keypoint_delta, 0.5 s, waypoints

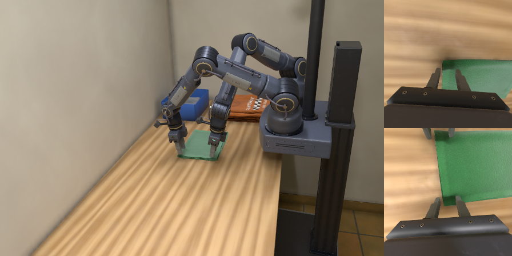R 58 764 1403, -16 97 19, 28 -14 95, 38. L -91 764 1442, 14 98 11, 29 -14 95, 37. Base. Camera 809, -2 41 91, 100 5 0

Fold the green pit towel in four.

R501529501499501500499501500 L500530499 B500500500
